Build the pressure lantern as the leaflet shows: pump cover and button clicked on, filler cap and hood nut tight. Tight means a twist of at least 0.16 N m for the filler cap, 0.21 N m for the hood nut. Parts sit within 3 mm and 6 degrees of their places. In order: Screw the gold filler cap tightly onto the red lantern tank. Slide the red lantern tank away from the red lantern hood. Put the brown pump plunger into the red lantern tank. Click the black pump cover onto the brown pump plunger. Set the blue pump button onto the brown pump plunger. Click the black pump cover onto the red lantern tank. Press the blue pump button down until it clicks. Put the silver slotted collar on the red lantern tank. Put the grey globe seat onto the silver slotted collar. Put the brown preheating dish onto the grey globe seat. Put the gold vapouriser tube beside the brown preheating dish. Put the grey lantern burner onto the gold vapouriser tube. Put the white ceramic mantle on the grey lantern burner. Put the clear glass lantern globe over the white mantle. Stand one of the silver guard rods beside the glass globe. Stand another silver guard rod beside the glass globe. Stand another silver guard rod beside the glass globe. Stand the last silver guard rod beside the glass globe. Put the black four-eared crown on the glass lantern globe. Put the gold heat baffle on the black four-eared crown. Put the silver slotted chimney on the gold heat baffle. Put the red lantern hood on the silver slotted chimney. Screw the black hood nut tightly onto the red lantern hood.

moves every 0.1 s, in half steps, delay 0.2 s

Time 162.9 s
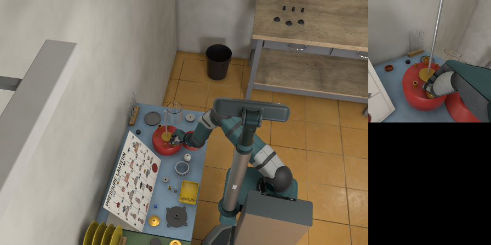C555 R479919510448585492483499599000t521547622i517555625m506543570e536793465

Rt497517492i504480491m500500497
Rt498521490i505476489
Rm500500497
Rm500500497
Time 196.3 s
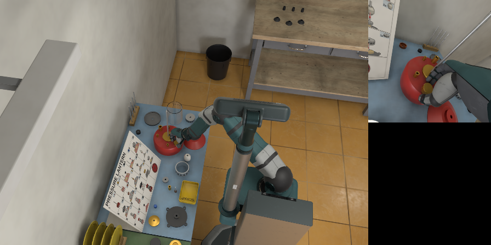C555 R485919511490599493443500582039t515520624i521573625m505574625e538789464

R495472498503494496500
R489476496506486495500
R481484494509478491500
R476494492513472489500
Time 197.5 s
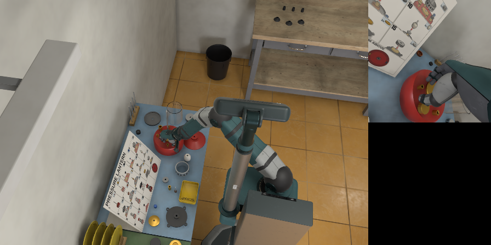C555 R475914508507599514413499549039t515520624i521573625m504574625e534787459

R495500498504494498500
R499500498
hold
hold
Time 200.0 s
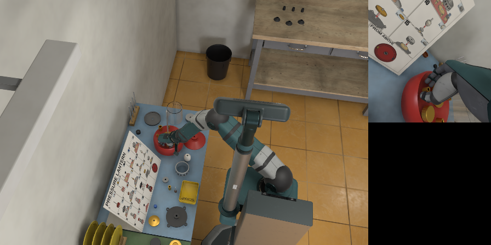C555 R473919507509598519409500541025t515527624i521566626m505566625e531792459

Rt500504500i500494500m500494500
Rt500504500i500494500m500495500
Rt500499500i500494500m500494500
Rt500499500i500493500m500494500
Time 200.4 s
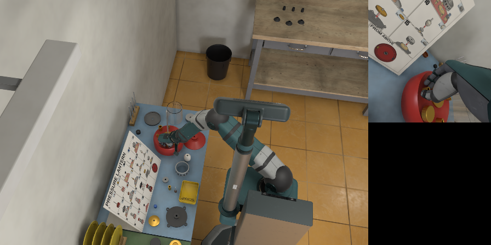C555 R473919507509598519409500542013t515532624i521560626m505560626e531792459

Rm500494500
Rt500505499i500497498m500499499
Rt501510498i500496497m500499498
hold
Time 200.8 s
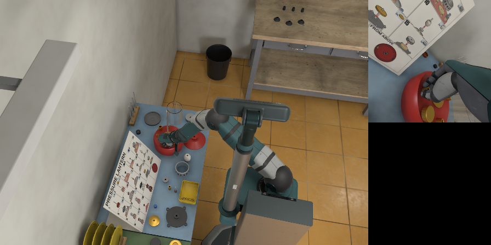C555 R473919507508598519409500542007t515531625i521553626m505553626e532792459

R498500501t501510497m500497498
R492498502t501510497i499497499m500496498
R487498504500498500500t500511497
R480498505t501513496i499496499m500496498
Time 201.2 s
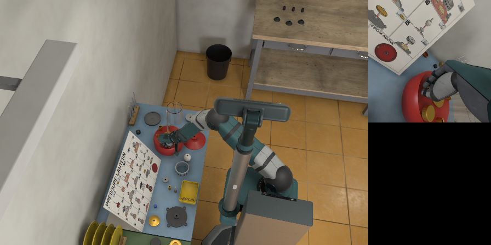C555 R473920507509598519409500542003t515534624i521551624m504554625e531792459

R475498508t501516494i500497499
R473500509t500518494
R476500510501498502500i500495498
R478498509t498515495m500498499
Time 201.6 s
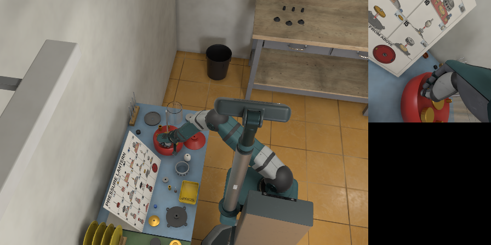C555 R470919507509598519409501541001t518534624i520547623m504552624e531794459

R484498508
R490500503500498500500
R496500500t499500502i500501501m500501503
hold
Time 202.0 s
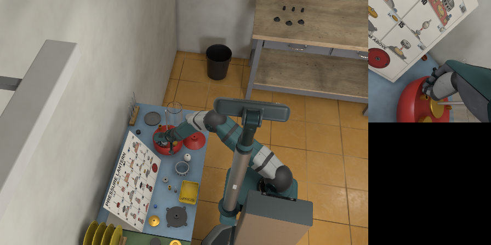C555 R466919509508598519408500540000t517540623i521550624m504549623e530796459

Rt499502501m500501502
Rt499502500i500498500
Rt500505498i500496499m500499499
Rt500501499i500500499m500503500
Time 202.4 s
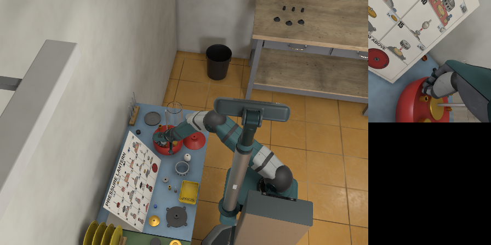C555 R465919509508598519408500540000t516539625i521552626m504550626e529796459

Rt500494499i500509500m500510500
Rt500489500i500514501m500514500
Rt500489500i500513500m500512500
hold
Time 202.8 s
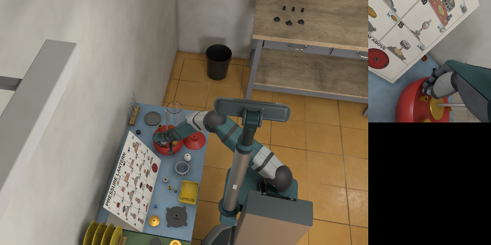C555 R465919509508598519408500540000t515539624i521553625m504553625e529796459

Rt499493501
Rt499493501
Rt498492502
Rt498491502
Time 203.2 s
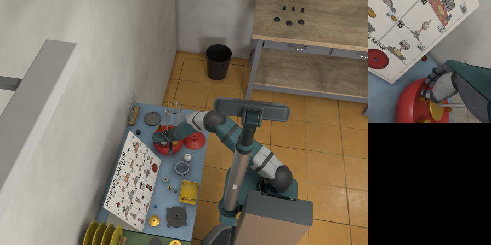C555 R465919509508598519408500539018t516533623i521565625m504565625e529796459

Rt498491502
Rt498490502
Rt498490501
Rt498489501
Rt498488501
hold
Rt497487502
hold
Rt497487502
hold
